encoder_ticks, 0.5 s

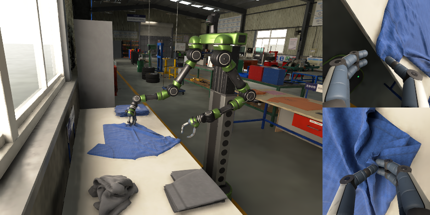R joints 6 25 58 33 -56 123, 658 -231 28, 0 0 -100, -78 -63 0, 0, tips 0 -5 141, 12 7 144, -12 7 144. L joints -5 -49 116 97 -18 54, 298 174 67, 57 0 -82, 65 -60 46, 40, tips 0 29 145, 12 -28 146, -12 -28 146. Torso joints 718. Base. Camera 971 1612 746, -29 -91 -28, -95 30 3
2116,2327,2707,2423,1406,3445,0,0,-5,141,12,7,144,-12,7,144,1987,1491,3369,3157,1842,2665,40,0,29,145,12,-28,146,-12,-28,146,718,0,0,2048

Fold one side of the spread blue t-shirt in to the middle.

2127,2293,2812,2406,1340,3477,0,0,14,129,12,-11,135,-12,-11,135,1987,1492,3369,3156,1842,2667,40,0,29,145,12,-28,146,-12,-28,146,718,0,0,2048
